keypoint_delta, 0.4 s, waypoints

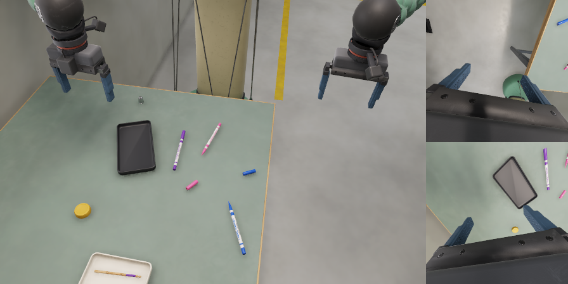R -302 505 652, 0 100 0, 96 0 -28, 110. L 333 525 655, 0 100 0, -96 0 29, 110. Camera 702, 0 72 69, 100 0 0

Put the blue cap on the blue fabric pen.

R517500497501500505497501495 L498498499499499498500500502
